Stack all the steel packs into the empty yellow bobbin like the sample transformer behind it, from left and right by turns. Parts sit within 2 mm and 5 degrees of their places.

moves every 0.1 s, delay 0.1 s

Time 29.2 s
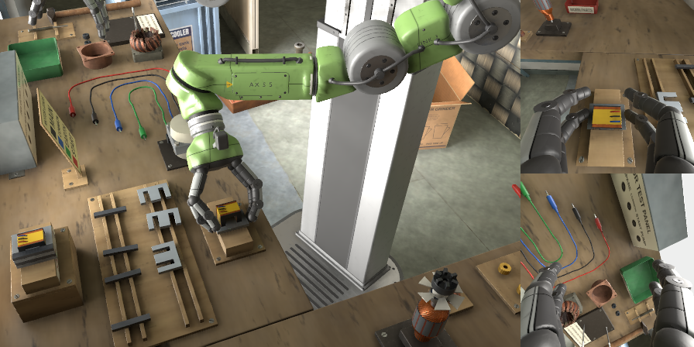C543 R393631511480598493402480501126t518426647i518574647m482574647r482426647e473607514 L486662394527566430407500464048t518532646i518468647m482466647r482534647e546610438

Lm500519496r500482496
hold
Lr500481496
Lm500520495
Lt500505500i500495500m500515496r500486497
Lt500509500i500491500m500511497r500490498
L501500500m500509497r500492498
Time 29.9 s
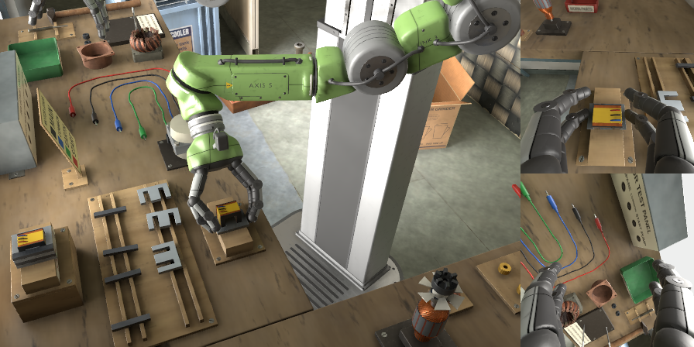C543 R393631511480598493402480501126t518426647i518574647m482574647r482426647e473607514 L486662395527566430407500464050t518533646i518467647m482466647r482534647e546610438

Lm500508498r500493498
Lm500507498r500494498
Lm500506499r500495499
Lm500505499r500496499
Lm500504499r500497499
Lm500503500r500499500
Lm500502500r500499500
L501497501m500501500r500501500
L501492500m500501500r500501500
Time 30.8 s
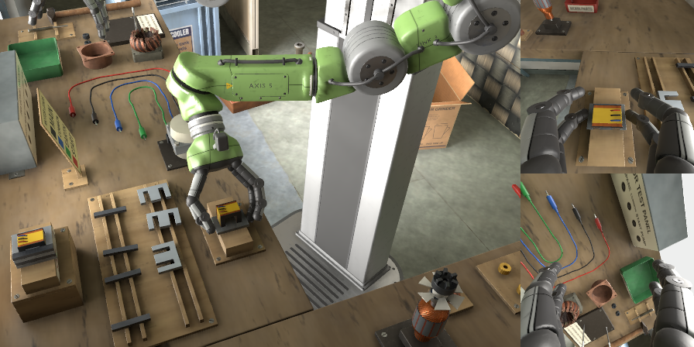C543 R393631511480598493402480501126t518426647i518574647m482574647r482426647e473607514 L486662395527566430407500464065t518541646i518459647m482464646r482535646e546610438

L500484500m500499500r500502500
L498474499m500498500r500503500
L491470497500501500500m500496501r500504501
L479475494500502500500m500496501
L466484491499502500500m500497500
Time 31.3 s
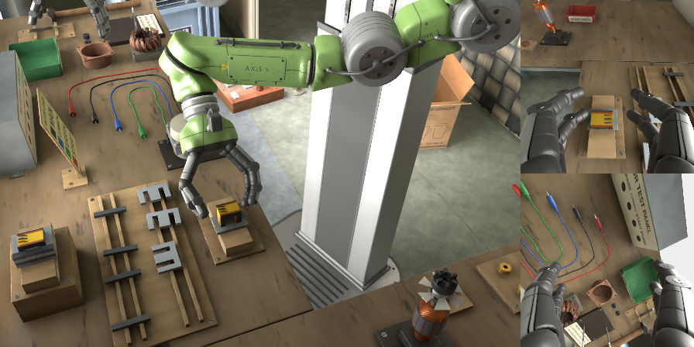C543 R393631511480598493402480501126t518426647i518574647m482574647r482426647e473607514 L483651394526566430406500465065t518541646i518459647m482462647r482539646e545606438

L457493488499503500500m500498500r500501500
L452498487499504500500
L452500487499504500500
L452500487499504501500
L453500487499504501500
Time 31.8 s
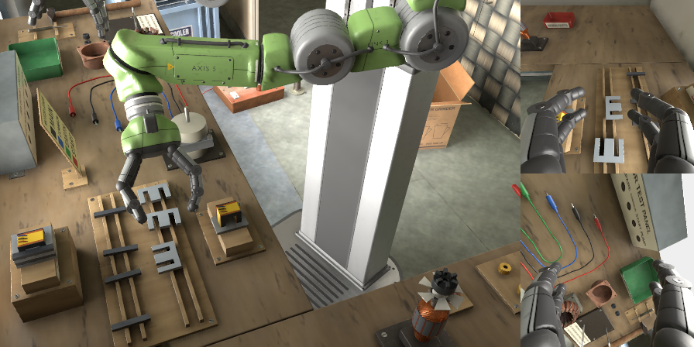C543 R393631511480598493402480501126t518426647i518574647m482574647r482426647e473607514 L459648387524565428405501469065t518541646i518459647m482460647r482540647e523604437

L458503489500504501500
L468511492500503501500
L480517494
L491519497
L498516499
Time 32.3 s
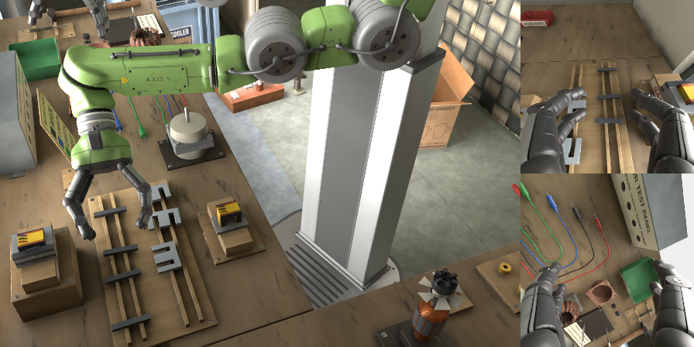C543 R393631511480598493402480501126t518426647i518574647m482574647r482426647e473607514 L441653382521564426404501473065t518541646i518459647m482460647r482541647e505602434

L501511500500501501500
L502506500
hold
hold
hold
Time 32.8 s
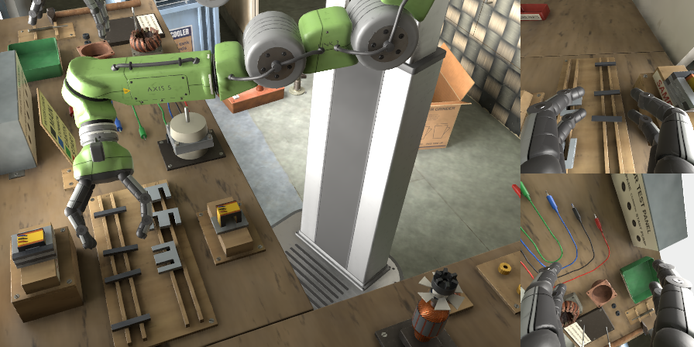C543 R393631511480598493402480501126t518426647i518574647m482574647r482426647e473607514 L441658382520564426404500474065t518541646i518459647m482460647r482540647e504604434

L501505500
L501511501
L501515501
L501515501
L502512500
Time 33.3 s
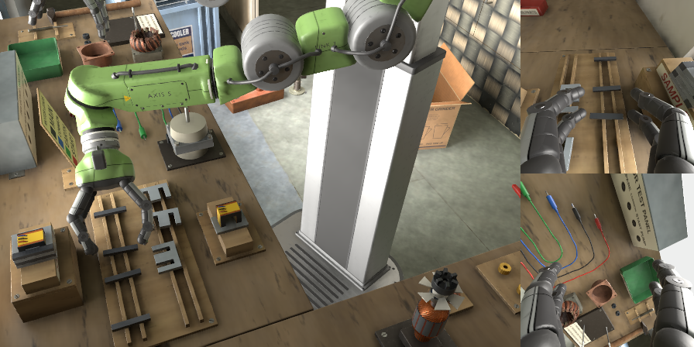C543 R393631511480598493402480501126t518426647i518574647m482574647r482426647e473607514 L440664382521564426404500474065t518541646i518459647m482460647r482540647e503606434

L502507500
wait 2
L501499500
hold
Lt500497500i500503500m500503500r500497500
Lt500495500i500505500m500505500r500495500
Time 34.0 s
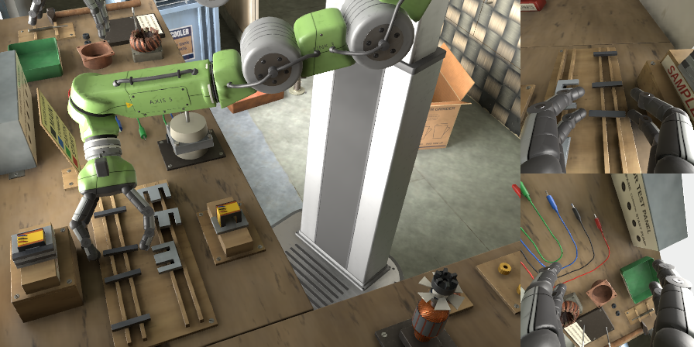C543 R393631511480598493402480501126t518426647i518574647m482574647r482426647e473607514 L440666382520564426404500474065t518541646i518459647m482460647r482540647e503607434

Lt500495500i500505500m500505500r500495500
Lt500499500i500501500m500501500r500499500
Lt500494499i500509499m500509499r500491499
Lt500498500i500502500m500502500r500498500
Lt500496500i500506499m500506499r500494499
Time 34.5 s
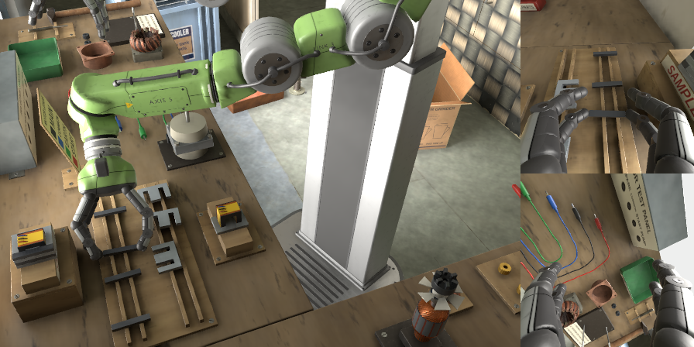C543 R393631511480598493402480501126t518426647i518574647m482574647r482426647e473607514 L440666382520564426404500474051t518534646i518467646m482465647r482535647e503607434

Lt500501501i500498501m500501500r500499500
Li500498500r500498500
Lt500501500
L501498500i500499500m500502500
L501493500r500497500
L503486501m500503500
L510479504
